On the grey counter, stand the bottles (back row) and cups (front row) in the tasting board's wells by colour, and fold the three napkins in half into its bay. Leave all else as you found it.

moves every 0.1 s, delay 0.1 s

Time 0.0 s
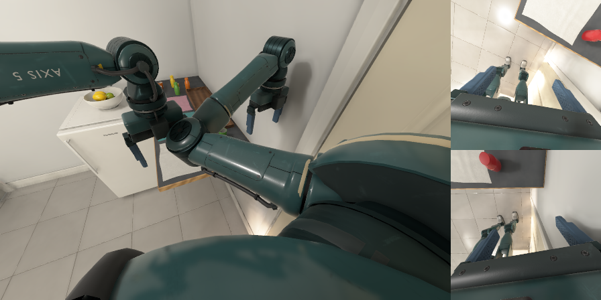C544 R533576354500600501583500556110e484553308 L464573316500600499583500556110e413512261 E466544

hold
E510502
E535506
E569512
E600518
E618522
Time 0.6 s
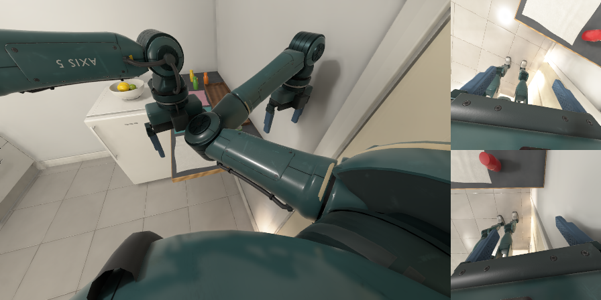C546 R554575348500600501591500541110e498553310 L479573321500600499591500541110e420511276 E475546

E616521
E596517
E561511
hold
hold
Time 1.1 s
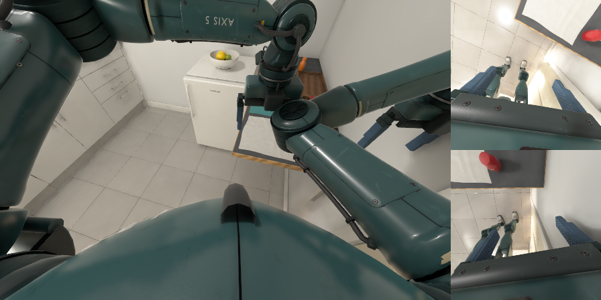C551 R606573308500600501600500492110e538551302 L528570321500600499600500492110e454509310 E504551

hold
hold
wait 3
B501501499
B502502498
B503504496
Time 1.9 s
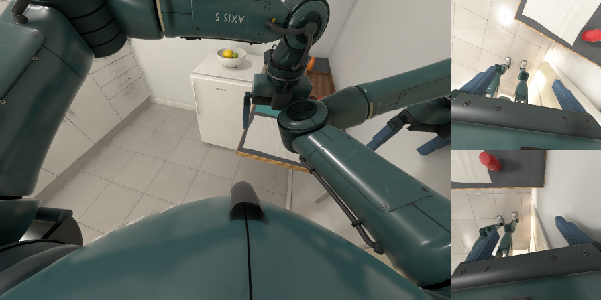C551 R607573306500600501599500490110e540551302 L530570321500600499599500489110e456509311 E506552

B503506494
B505509492
B506510490
B507512488
B508513486
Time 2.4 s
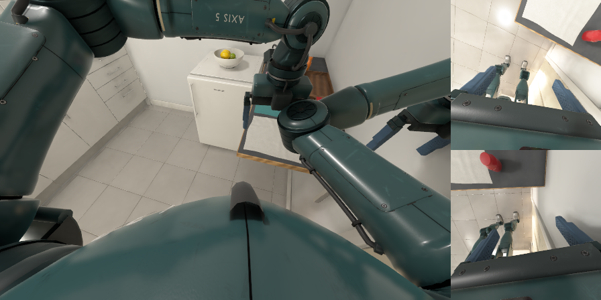C551 R608573306500600501599500490110e540551301 L530570321500600499599500489110e456509311 E506552

B510515485
B511516483
B512518481
B513520480
B514522479
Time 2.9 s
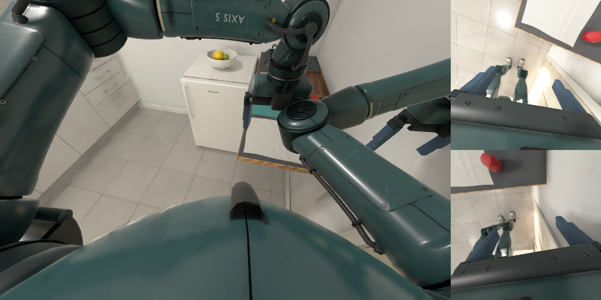C551 R607573306500600501599500490110e540550301 L530570321500600499599500489110e456509310 E506552

B515523477
B516525475
B517526473
B517527472
B518528471
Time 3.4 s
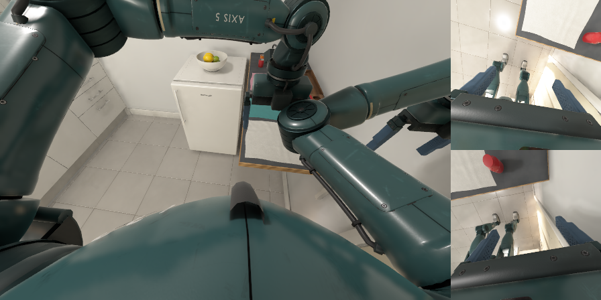C551 R608573306500600501599500490110e540551301 L530570321500600499599500489110e456509310 E506552

B520530470
B521531468
B521533467
B522534466
B523534465
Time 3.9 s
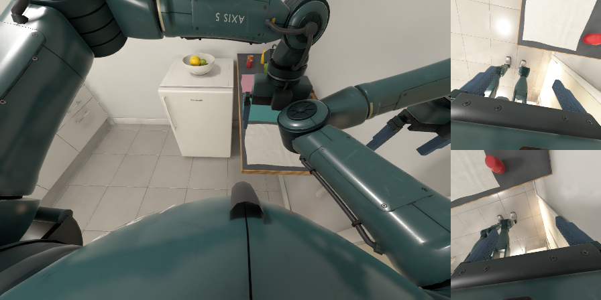C552 R607573306500600501599500490110e541550301 L530570321500600499599500489110e457509310 E506552

B524535463
B524536463
B524537462
B525538461
B526539460
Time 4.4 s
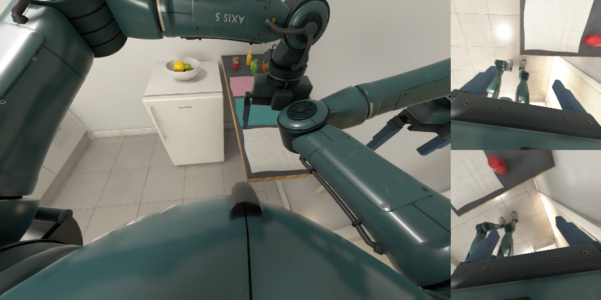C551 R608573306500600501599500490110e541550301 L530570321500600499599500489110e457509310 E506552

B527540460
B527540460
B527540459
B527540458
B527541458
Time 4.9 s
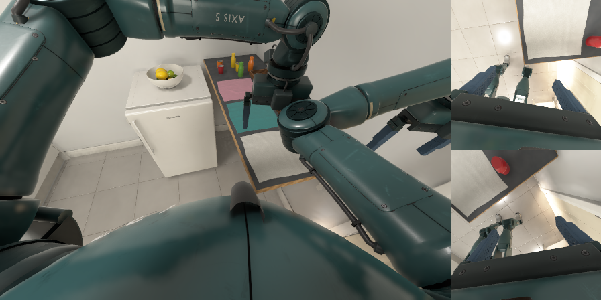C551 R608573306500600501599500490110e541550301 L530570321500600499599500489110e457509309 E506552

B528542457
B528541457
B528541457
B528541458
B528541458
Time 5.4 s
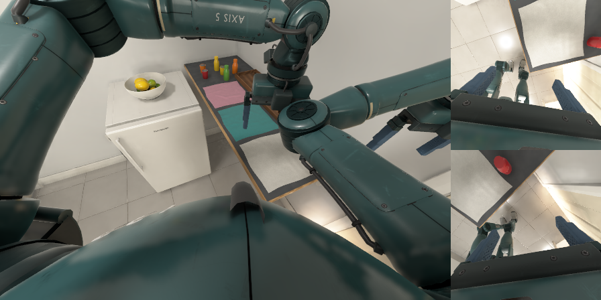C551 R607573306500600501599500490110e541550301 L530570321500600499599500489110e457509309 E506552

B527541458
B527542458
B527541458
B528541458
B527540459
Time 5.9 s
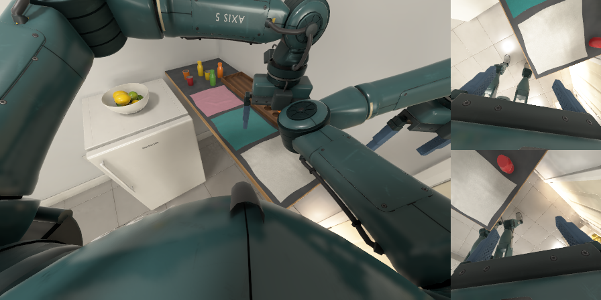C551 R608573306500600501599500490110e541550301 L530570321500600499599500489110e457509309 E506552

B526539460
B526538460
B526538460
B525538461
B524537463
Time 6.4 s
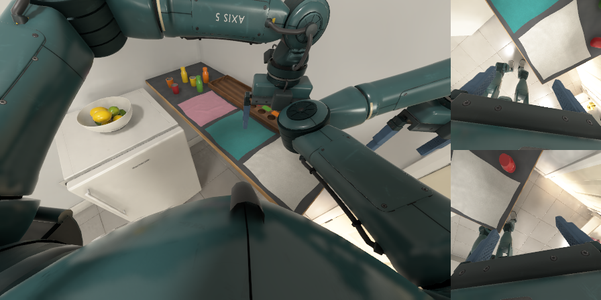C551 R608573306500600501599500490110e541550301 L530570321500600499599500489110e457509309 E506552

B524536463
B524535464
B523534465
B522533467
B521532467
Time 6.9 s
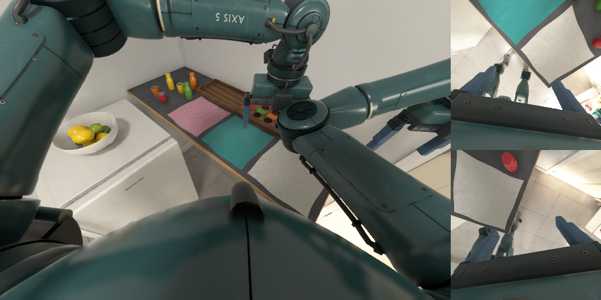C552 R608573306500600501599500490110e541550301 L530570321500600499599500489110e457509309 E506552

B520531469
B519530470
B518528471
B517526473
B516525474
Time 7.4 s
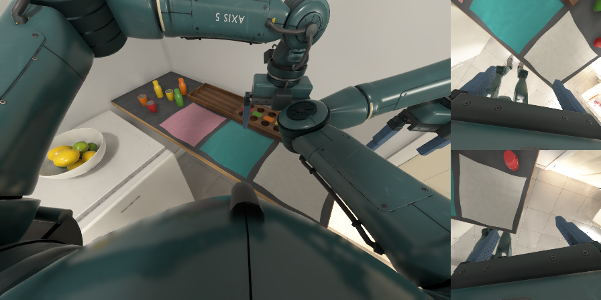C552 R608573306500600501599500489110e541550301 L530570321500600499599500489110e457509310 E506552

B516524476
B515523477
B513521479
B512519480
B511517482
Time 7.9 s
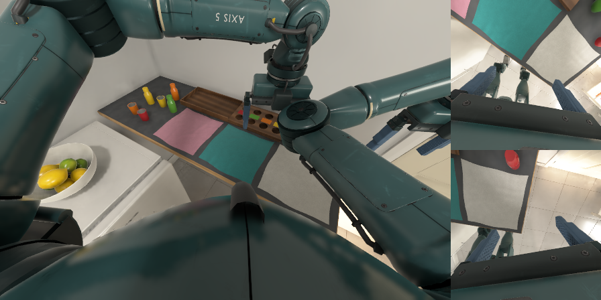C552 R608573306500600501599500490110e540550301 L530570321500600499599500489110e456509310 E506552

B510516484
B509515486
B508513488
B507511489
B506509491
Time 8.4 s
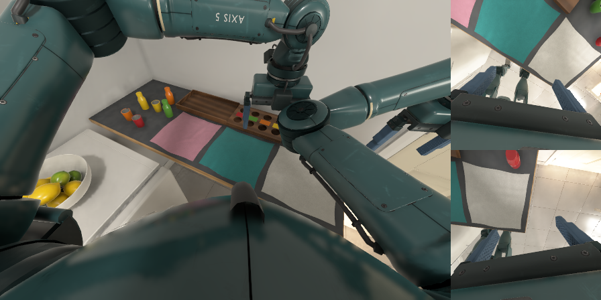C552 R608573306500600501599500490110e540550301 L530570321500600499599500489110e456509311 E506552

B505507492
B503505495
B502503497
B501502498
hold
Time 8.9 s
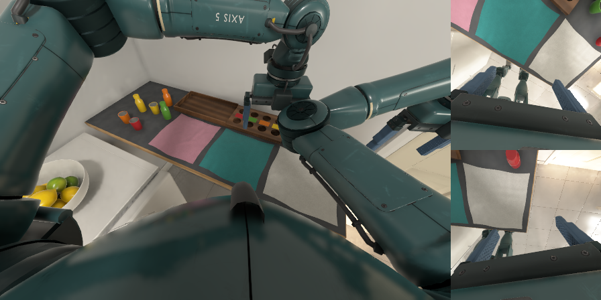C551 R608573306500600501599500490110e540551302 L530570321500600499599500489110e456509311 E506552

B501501499
B501502498
B502503497
B502504496
B503504496
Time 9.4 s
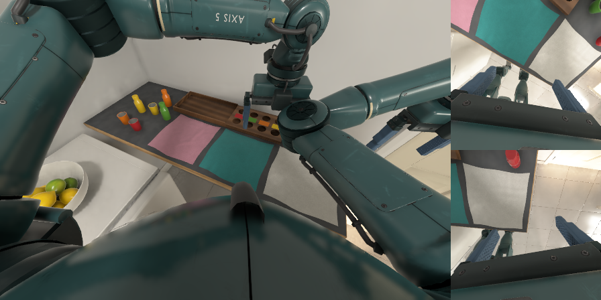C551 R608573306500600501599500490110e540551302 L530570321500600499599500489110e456509311 E506552

B503505495
B504506494
B504507493
B505508493
B505508492
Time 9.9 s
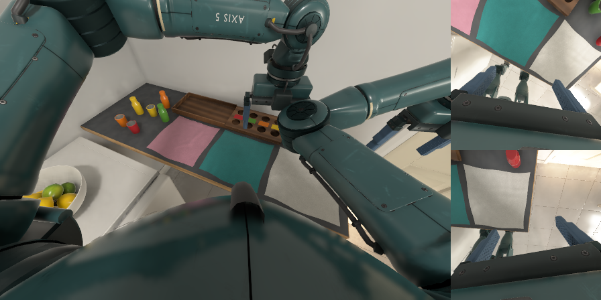C551 R608573306500600501599500490110e540550301 L530570321500600499599500489110e456509311 E506552

B505508491
B505508491
B506509491
B506510491
B506510491
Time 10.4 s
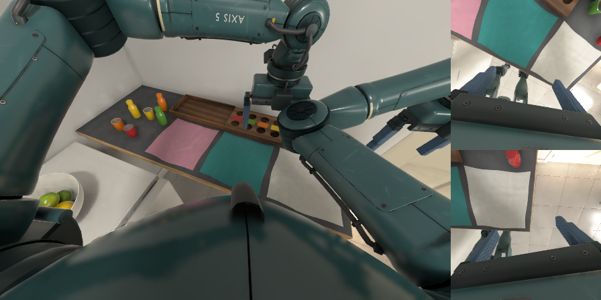C551 R607573306500600501599500490110e540551302 L530570321500600499599500489110e456509311 E506552

B506509491
B506509490
B506509490
B505509491
B505509492
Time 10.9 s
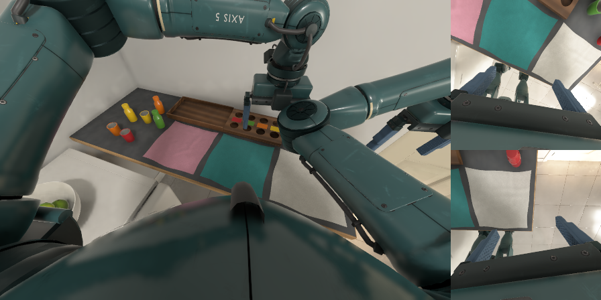C551 R607573306500600501599500490110e540550301 L530570321500600499599500489110e456509311 E506552

B505508492
B505508492
B505507493
B504507493
B504506494
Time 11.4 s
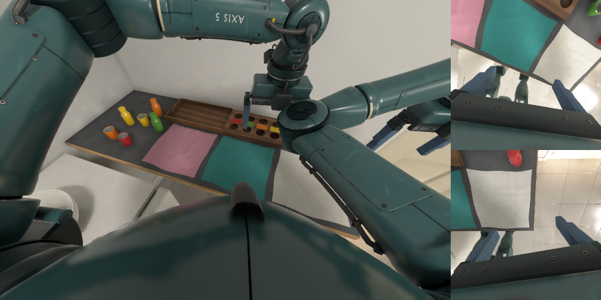C551 R608573306500600501599500490110e540550301 L530570321500600499599500489110e456509311 E506552

B503505495
B503504496
B502503497
B501502497
B501502498
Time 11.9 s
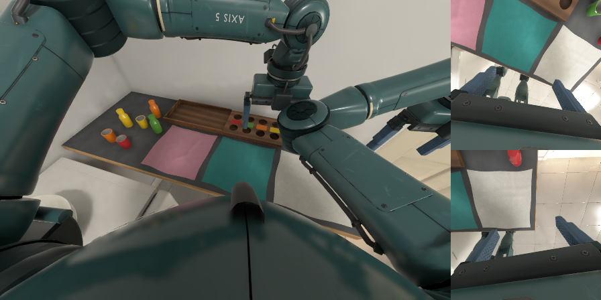C552 R608573306500600501599500490110e540550302 L530570321500600499599500489110e456509311 E506552

hold
hold
hold
B501501499
B501502498
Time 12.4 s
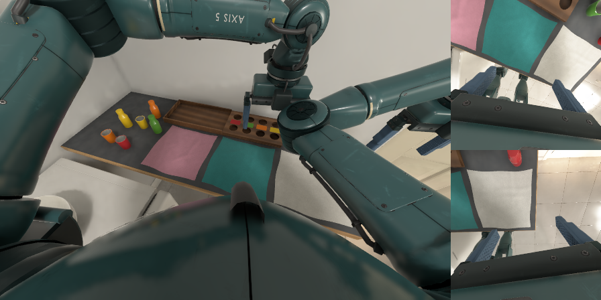C551 R608573306500600501599500490110e540551302 L530570321500600499599500489110e456509311 E506552

B502503497
B502503497
B502503496
B502504496
B502504496
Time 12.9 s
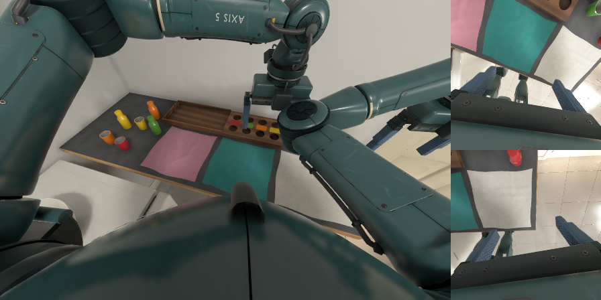C552 R608573306500600501599500490110e540550302 L530570321500600499599500489110e456509311 E506552

B503504496
B503504496
B503505495
B503505495
B503505495
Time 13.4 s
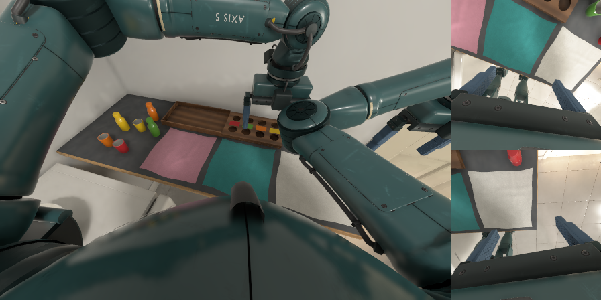C552 R608573306500600501599500489110e540550301 L530570321500600499599500489110e456509311 E506552

B501498502
B502492508
B503489512
hold
hold
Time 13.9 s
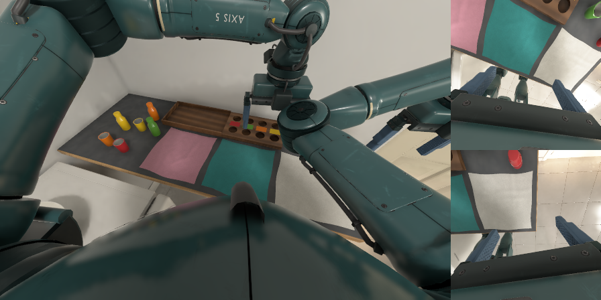C552 R607573306500600501599500490110e539550301 L530570321500600499599500489110e456509311 E506552

hold
hold
hold
hold
hold
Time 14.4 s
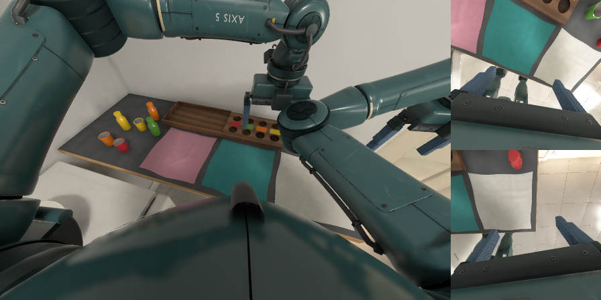C552 R607573306500600501599500490110e540550302 L530570321500600499599500489110e456509311 E506552

hold
hold
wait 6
B499499501
B498497503
B497495505
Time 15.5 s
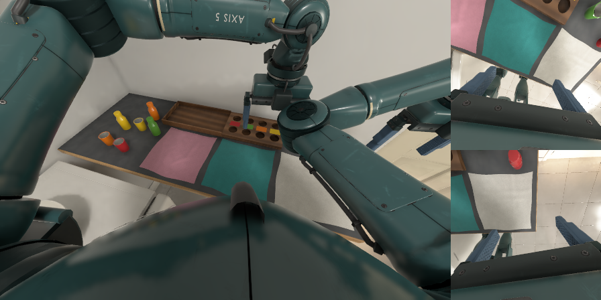C552 R608573306500600501599500490110e540550302 L530570321500600499599500489110e456509312 E506552

B497495505
B501501499
B510501497
B524496498
B537489500
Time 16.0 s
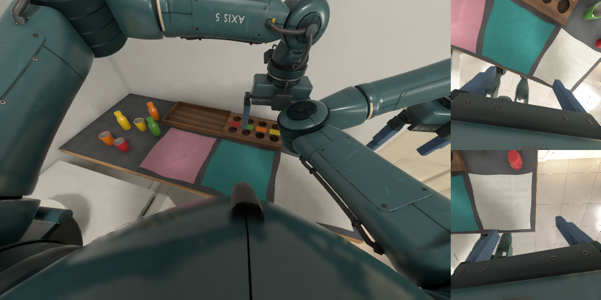C551 R608573306500600501599500489110e540551301 L530570321500600500599500489110e456509311 E506552

B546486499
B547485499
B540488500
B525493500
hold
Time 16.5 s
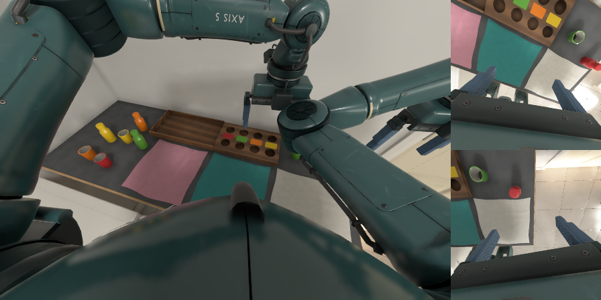C552 R607573306500600500599500490110e539550299 L530571321500600499599500489110e455509309 E506552

hold
hold
hold
hold
hold
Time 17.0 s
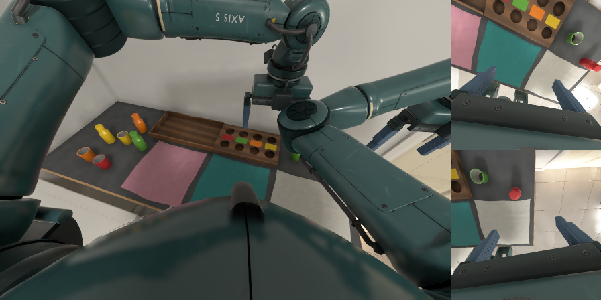C552 R608573306500600501599500489110e540550302 L530570321500600499599500489110e456509311 E506552

hold
hold
hold
L494501502501499500460
L486501504502498500460
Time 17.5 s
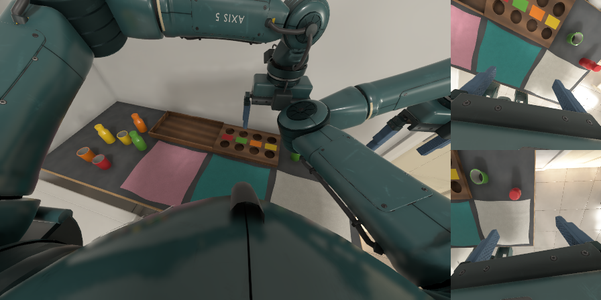C552 R608573306500600501599500490110e540550302 L530570321500600499599500489110e456509311 E506552

L478501506502497500460
L471501508503497500500
L463502510504496501500
L457503511505495501461
L453503513506494501500
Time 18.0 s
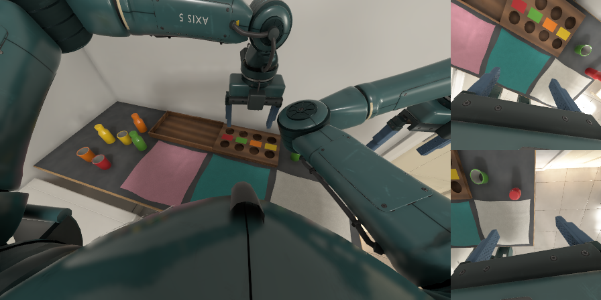C551 R607573306500600501599500490110e540550302 L515571325499600505600501496091e444508312 E506552

L453502513506494501500e458495491
L453502513505494501500e460496489
L454503512505494501500e460499488
L454503513505494501500e460502487
L453502512505495501500e461503485
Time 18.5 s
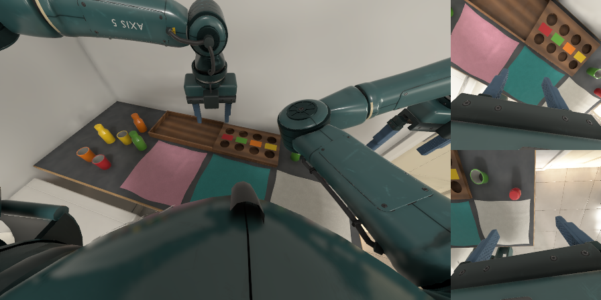C551 R608573306500600501599500490110e540550302 L491573331497599515600502507066e422507307 E506552

L453502512505495501500e462505483
L453502512506494501500e464505481
L453503513506494501500
L453502513505494501500
L453503513505494501500
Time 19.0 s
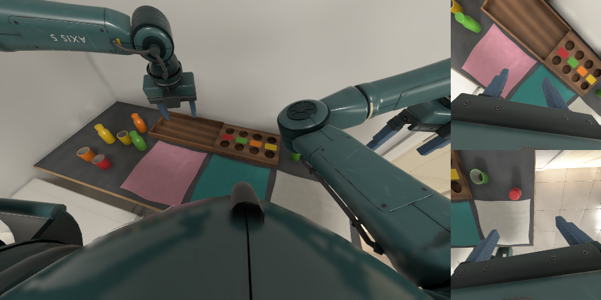C551 R608573306500600501599500490110e540550302 L466574338494597524599502517066e402509298 E506552

L454504512505494501500
L453505512506494501500
L453505512506494501500e474512475
L454507512505495501500e476513475
L454509513505495501500e480514477
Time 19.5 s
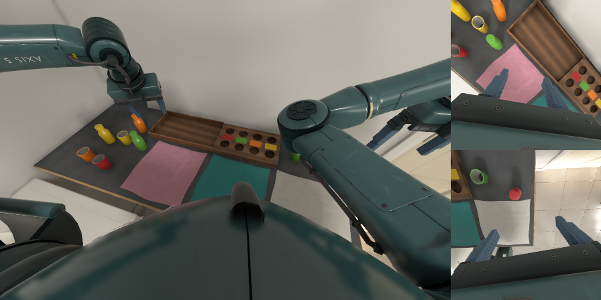C551 R608573306500600501599500490110e540550302 L442576344490594533596500527066e386516286 E506552

L454511512505495501500e482514477
L454511512505495502500
L455512512504495502500
L455513512504495502500
L455515512504495502500
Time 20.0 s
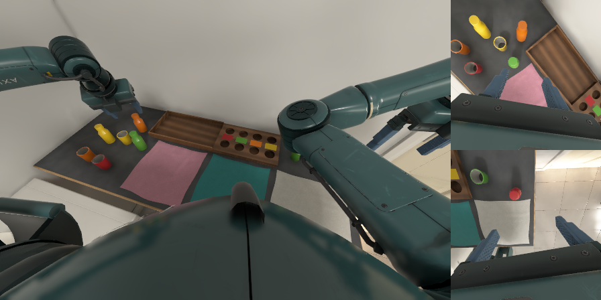C551 R608573306500600501599500490110e540550302 L418582351485591539593500535066e377524274 E506552

L456516511504496502500
L456517511504496502500
L456517511504496502500
L456517511504496502500
L457517511504495502500
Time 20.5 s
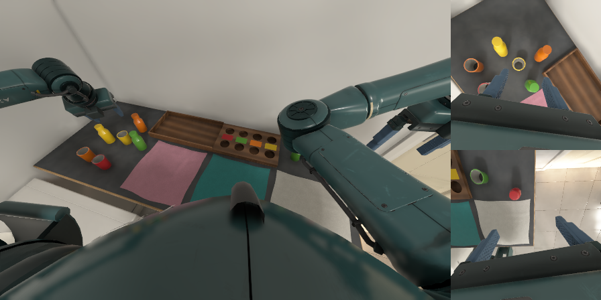C551 R608573306500600501599500490110e540550302 L394591357479587544591500542066e373530267 E506552

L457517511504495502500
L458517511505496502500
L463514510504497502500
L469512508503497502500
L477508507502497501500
